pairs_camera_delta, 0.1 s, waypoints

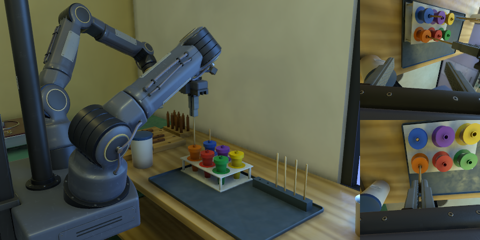R 50 -26 1321, 4 96 28, 58 21 -78, 4. L -60 -81 1437, 41 86 -29, 42 -46 -78, 91. Base. Camera 1380, -4 -96 -28

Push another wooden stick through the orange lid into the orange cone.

R: position x=+0 y=+0 z=+0 rotation rx=+0.1 ry=+0.0 rz=-0.1 grip=-4 | L: position x=+1 y=+0 z=+0 | base forward=+0 left=+0 turn_left=+0.0
